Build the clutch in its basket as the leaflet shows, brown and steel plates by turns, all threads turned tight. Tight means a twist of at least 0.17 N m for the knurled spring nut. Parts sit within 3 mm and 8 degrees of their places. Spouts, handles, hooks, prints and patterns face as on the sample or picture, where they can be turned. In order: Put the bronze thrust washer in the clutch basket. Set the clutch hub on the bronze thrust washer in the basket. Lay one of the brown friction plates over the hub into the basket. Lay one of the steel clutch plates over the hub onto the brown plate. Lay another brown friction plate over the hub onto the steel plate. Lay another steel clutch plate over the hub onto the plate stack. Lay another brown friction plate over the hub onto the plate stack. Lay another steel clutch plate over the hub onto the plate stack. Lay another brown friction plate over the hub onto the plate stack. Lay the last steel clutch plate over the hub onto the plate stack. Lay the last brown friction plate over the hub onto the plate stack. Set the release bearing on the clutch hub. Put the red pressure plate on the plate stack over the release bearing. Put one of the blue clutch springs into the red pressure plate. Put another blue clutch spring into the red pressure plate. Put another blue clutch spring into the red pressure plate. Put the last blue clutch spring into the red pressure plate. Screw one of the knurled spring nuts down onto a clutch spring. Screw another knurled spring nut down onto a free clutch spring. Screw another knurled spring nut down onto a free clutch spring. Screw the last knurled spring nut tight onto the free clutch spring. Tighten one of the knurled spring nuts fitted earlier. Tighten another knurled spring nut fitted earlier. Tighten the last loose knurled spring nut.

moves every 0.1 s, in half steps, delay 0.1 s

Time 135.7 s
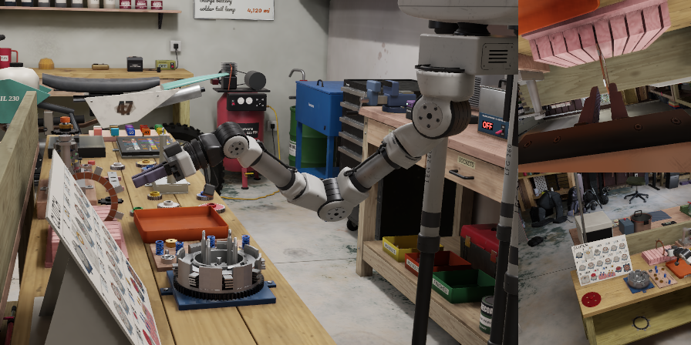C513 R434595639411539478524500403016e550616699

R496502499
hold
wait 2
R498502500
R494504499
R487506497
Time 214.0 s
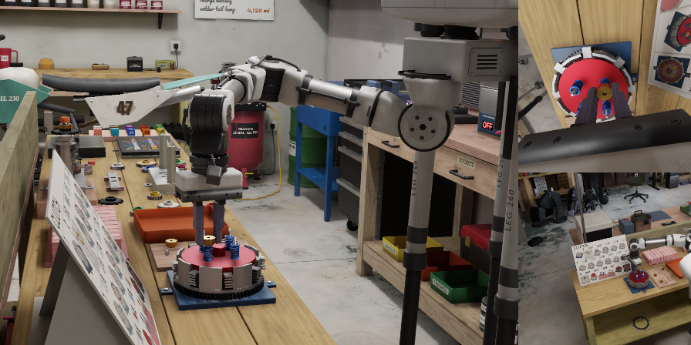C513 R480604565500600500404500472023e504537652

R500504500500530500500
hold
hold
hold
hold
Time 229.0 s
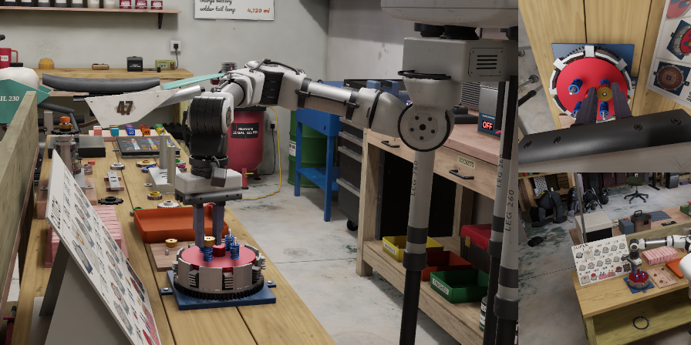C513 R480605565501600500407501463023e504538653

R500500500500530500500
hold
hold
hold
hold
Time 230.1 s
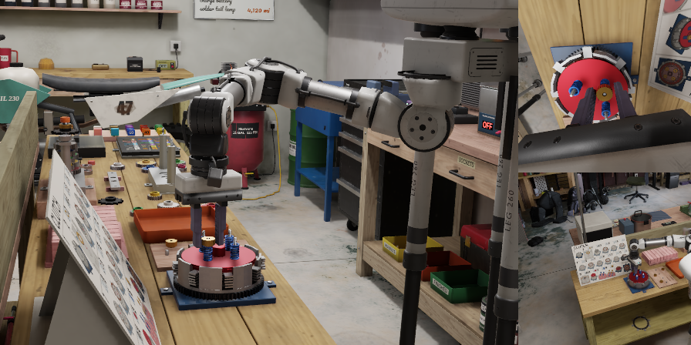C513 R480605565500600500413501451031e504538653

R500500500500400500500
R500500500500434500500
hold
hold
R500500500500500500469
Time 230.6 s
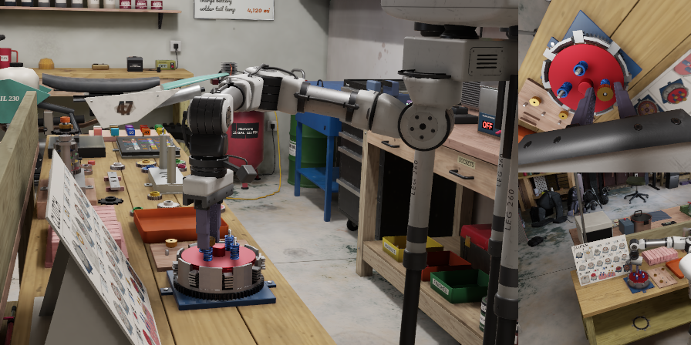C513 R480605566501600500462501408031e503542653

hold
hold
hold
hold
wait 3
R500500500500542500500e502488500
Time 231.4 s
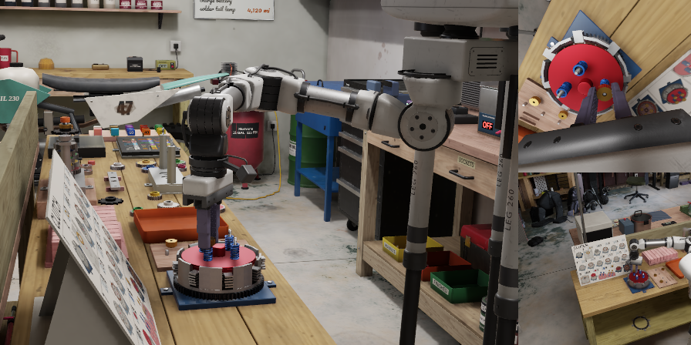C513 R480605565501600500462501408023e503542653

R500500500500584500500
R500500500500606500500e504480499
R500500500500608500500
R500500500500608500500
R500500500502600500510e504480497
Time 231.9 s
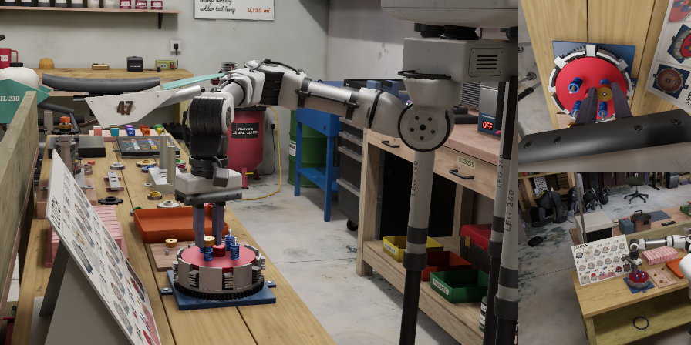C513 R480605565501600500409501458023e504539653

R500500500500566500508
R500500500500528500500
hold
hold
hold
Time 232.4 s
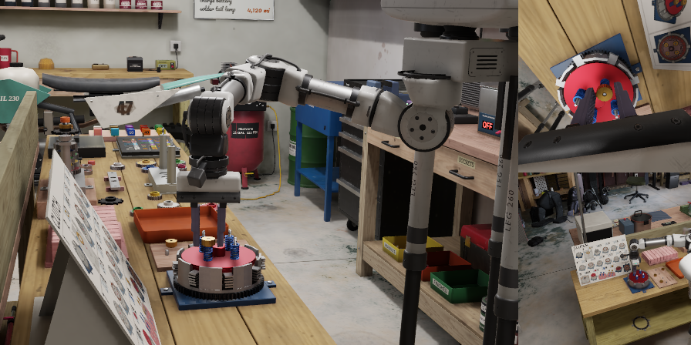C513 R480605565501600500400501495031e504536652

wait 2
R500500500500454500500
R500500500500408500500e496516503
R500500500500384500500
R500500502500382500500e498514502
R500500500500382500500
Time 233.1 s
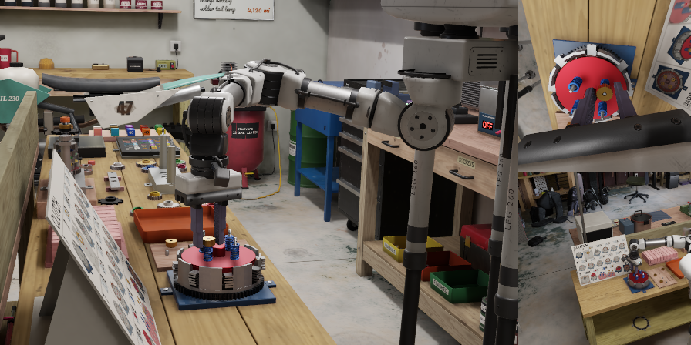C513 R480605565501600500420501439031e503539653

R500500500500382500500e498514500
R500500500500382500500
R500500500500382500500e498512502
R500500500500382500500
R500500500500382500500e498512498
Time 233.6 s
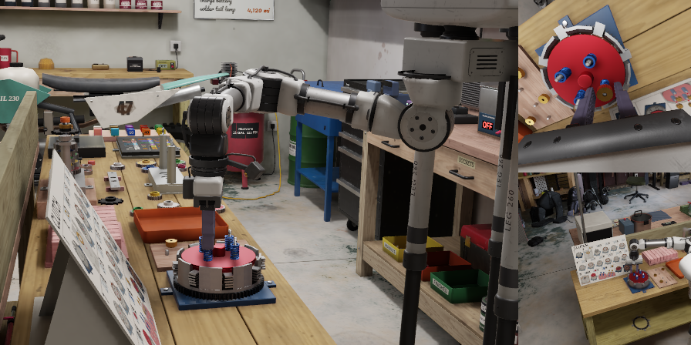C513 R480605565501600500511500401031e503543653

R500502500500382500500
R500500500498382500500e501506504
R500500500498382500500
R500498500500382500500e500506502
R500500500500382500500
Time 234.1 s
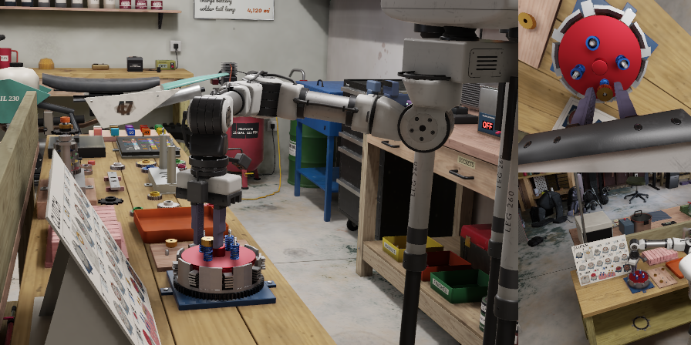C513 R480605565501600500591499458031e503546653

R500500500500382502500e497510496
R500502500500382502500e498510498
R500500500500382500500e500502502
R500502500500382500500
R498498500500388500500
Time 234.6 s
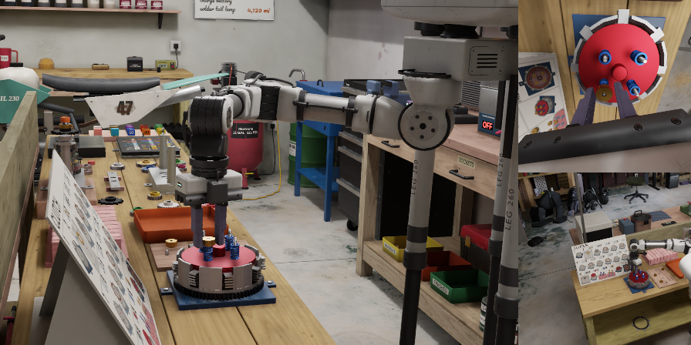C513 R480605565501600500583499556031e502548653

R500490500500426500500e500498502
R500482500500468500500
R500460502500488500500
R500444508500488500506
R495450527500486500500
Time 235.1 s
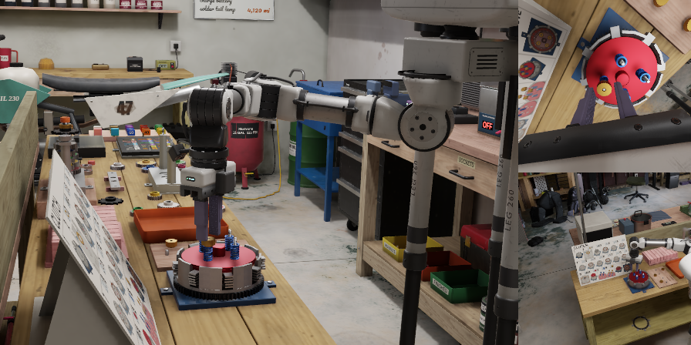C513 R480599566501600501548499587031e502548653

R492472549500486500500e515486544
R486504572500488500500e521500565
R481526588500490500500e526518576
R481538596500492500500e531526581
R481538598500492500500e534526577
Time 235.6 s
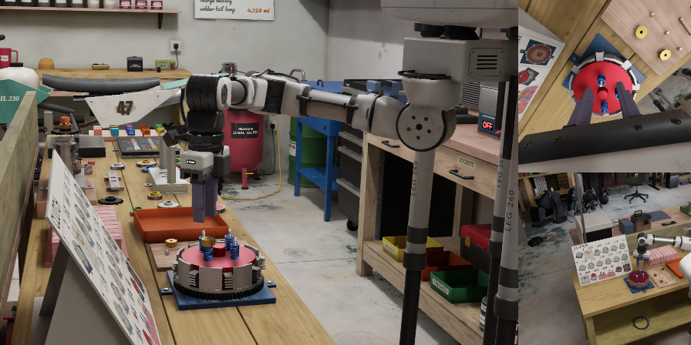C513 R477597582501600500539500592037e506546665

R481538598500492500500e537522572
R482538593500492500500e538522566
R484540581500492500500e536522558
R488542562500490500500
R493544536500490500500
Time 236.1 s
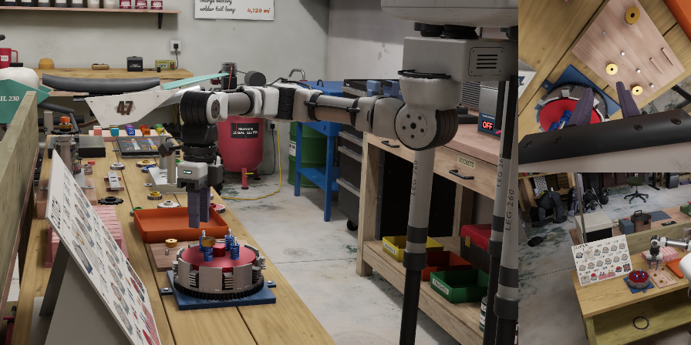C513 R473607604501600500532500595037e516552683

R497544515502490500500
R498534502500492500500
R500524500500494500500
hold
R500504500
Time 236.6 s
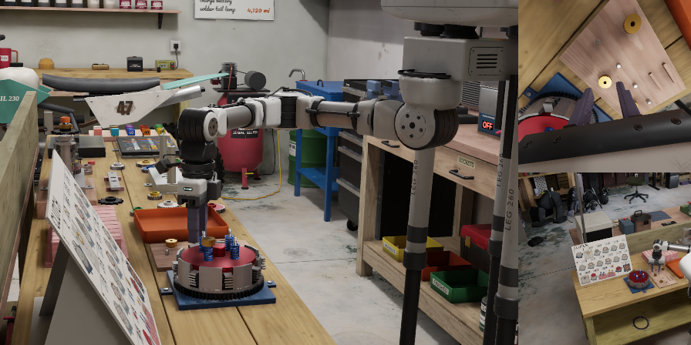C513 R472616607501600500525500597037e518558686

hold
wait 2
R500508500
R500518500500500502500
R500528500
R500534500502500500500
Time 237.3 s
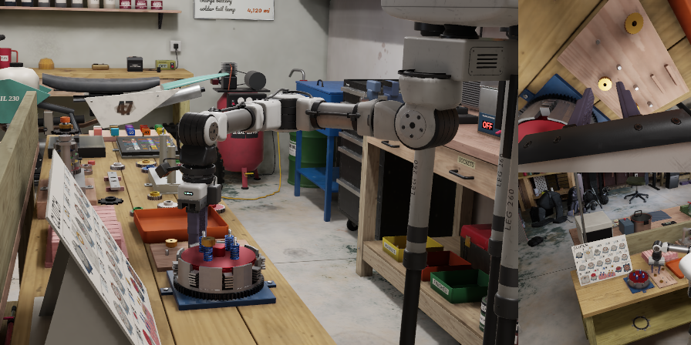C513 R472618607500600500525500597037e518559686

R500532500502500500500e497506496
R500526500
R500516500
R500510500
hold
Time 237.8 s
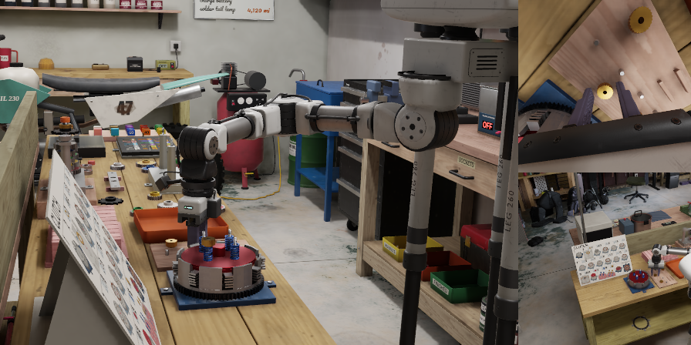C513 R472625607500600501525499597037e518561685

hold
hold
R500500500500500500463
hold
hold
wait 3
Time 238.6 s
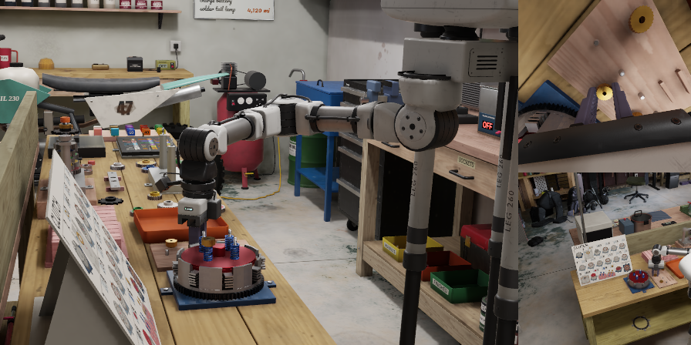C513 R472625607500600501525499597024e518562685

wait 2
R500492500
R500480500500496500500
R500454500500488500500e500472502
R502432500500480500500
R505420495500470500500
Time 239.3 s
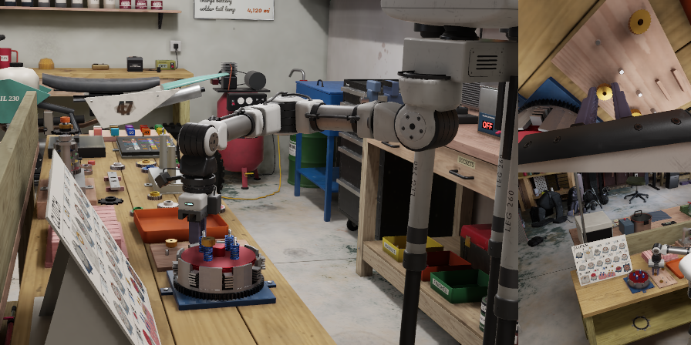C513 R472621607500600501522499598023e518560685

R509430486500464500500
R514446477500460500500e491468487
R518468470500460498500e488476482
R520480467500458500500
R521484465500458500500
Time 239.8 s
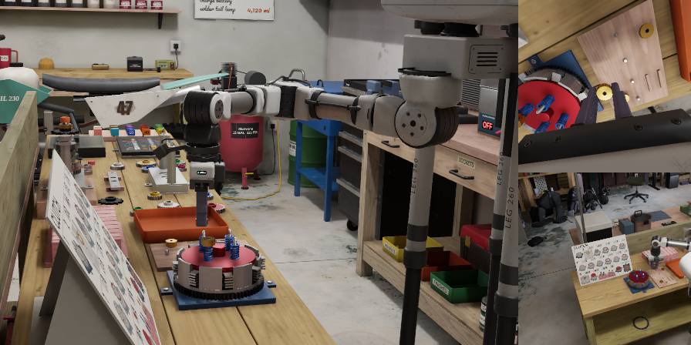C513 R475606603500600501491499600023e516551683

R521482465500458500500
R521482465500460498500
R521482465500460498500
R521484465500460500500e488488480
R521484465500460500500
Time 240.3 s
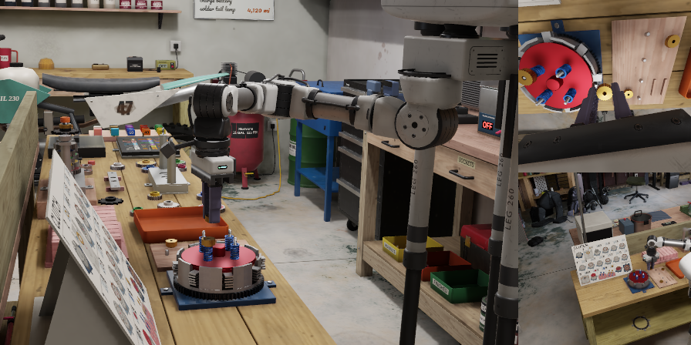C513 R480601595501600501456500590023e513550678

R522482467500460500500
R523484465498458500500
R521484465498458500500
R521484465500460498500e486494472
R520486467500460500500e489488476
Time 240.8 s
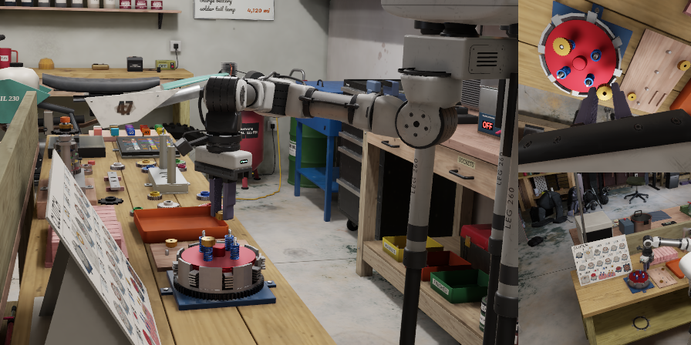C513 R486597586500600500427500568023e510549673

R515496474500460500500
R511508483500464500500
R505514493500472500500
R502514498500482500500
R500508500
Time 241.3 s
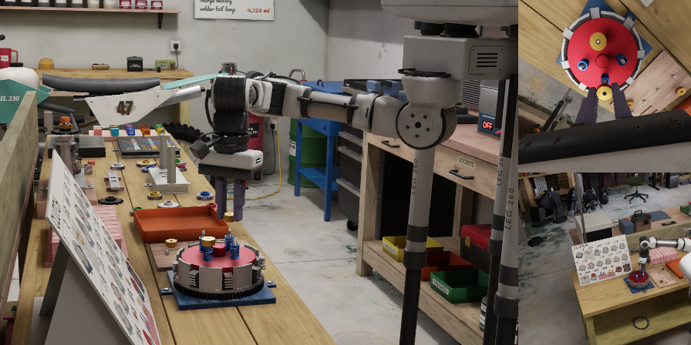C513 R489597580500600500409500542023e508549668

R500502500500498500500
hold
hold
R500500500
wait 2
R500502500
R500506500
R500512500
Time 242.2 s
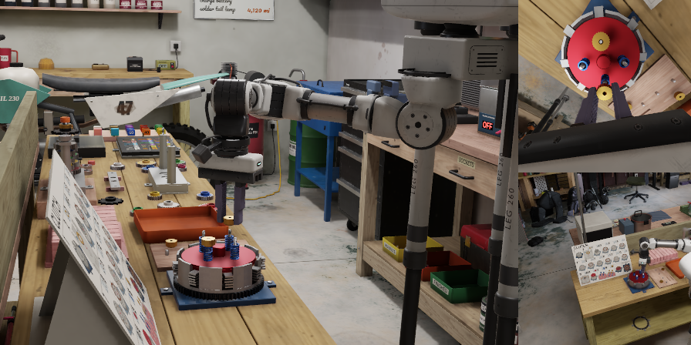C513 R489598580500600500408500538023e508549668

R500518500
R500520500
R500520500
R500516500
R500510500
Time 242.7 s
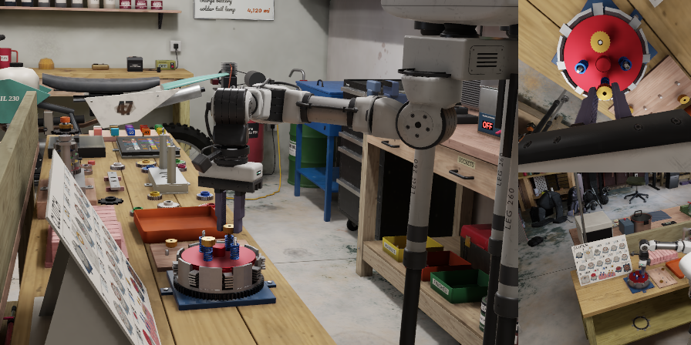C513 R489603580500600500408500538023e508552668

R500504500
hold
hold
R500504500500546500500e500494498
R500504500500592500500
R500504500500616500500e500492498
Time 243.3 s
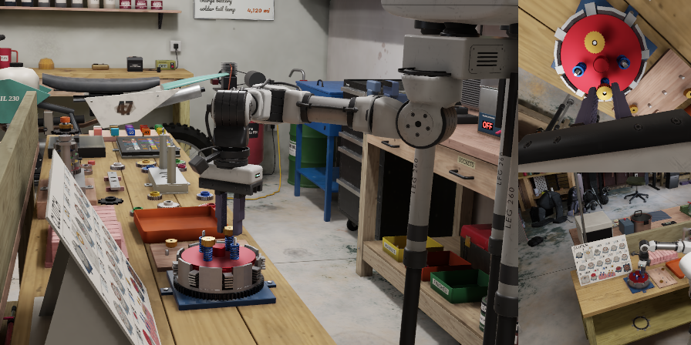C513 R489603580500600500417500556023e508552668

R500504500500618498500e502490500
R500504500500618498500
R500504500500618500500
R500504500500618500500e500492498
R500504500500618500500
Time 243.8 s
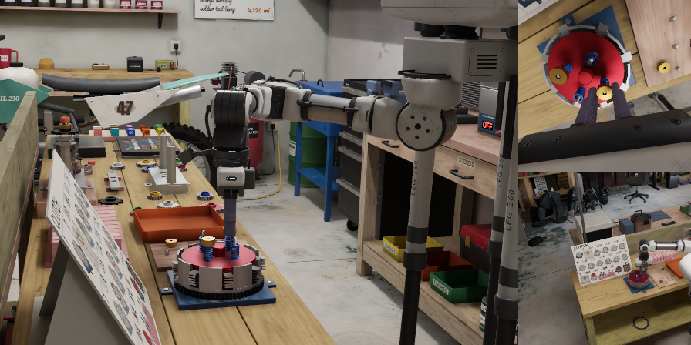C513 R489603580500600500504500600023e508550669

R500504500500618500500e500488498
R500504500500620500500e502486502
R500504500500620500500
R500504500500618500500e502490500
R500504500500618500500
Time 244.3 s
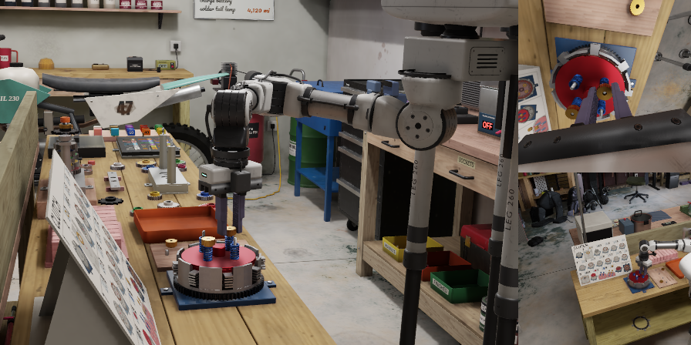C513 R489603580500600500588500547023e508547669

R500504500500618500500e500490498
R500504500500618500500e500490498
R500504500500618500500e502484502
R500504500500618500500
R500504500500618500500e502486500
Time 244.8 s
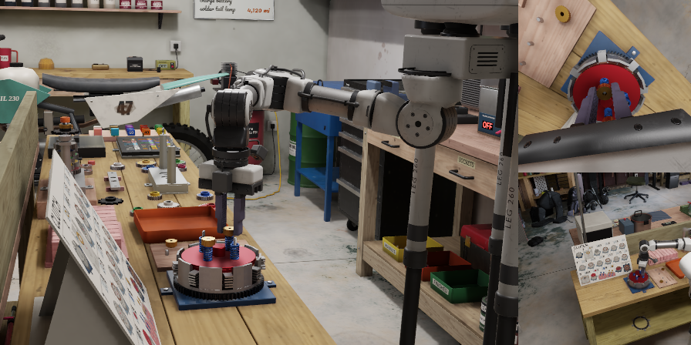C513 R489603580500600500586500449023e508544669

R500504500500620500500
R500504500500620500500e502484498
R500504498500618500500
R500504500500618500500e501484496
R500504500500618500500e501482496
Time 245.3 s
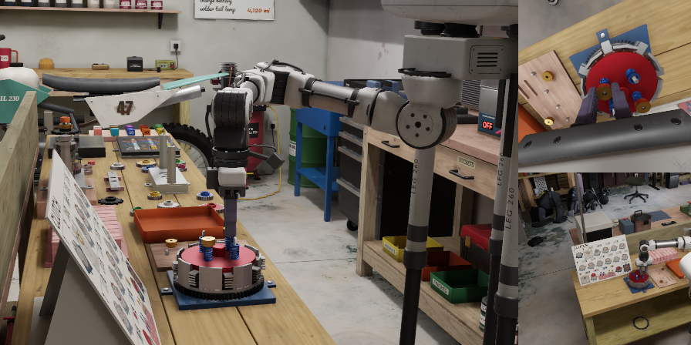C513 R489603580500600501500501400023e509540668

R500504500500618500500e504478497
R500504500500618500500
R500504500500618500500e504480497
R500504500500618500500
R500504500500612500510e503478495
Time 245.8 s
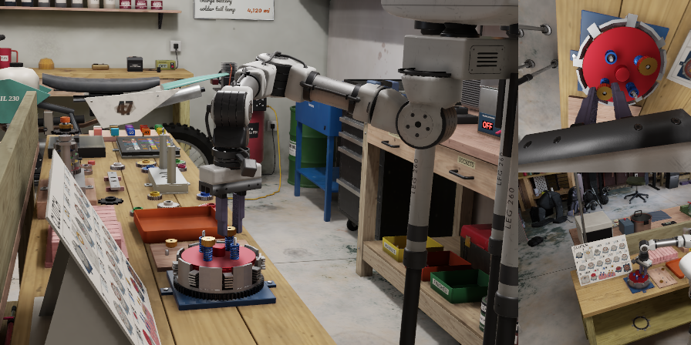C513 R489603580500600500414501449023e509536668

R500504500500574500508
hold
hold
R498500498500500500500
hold
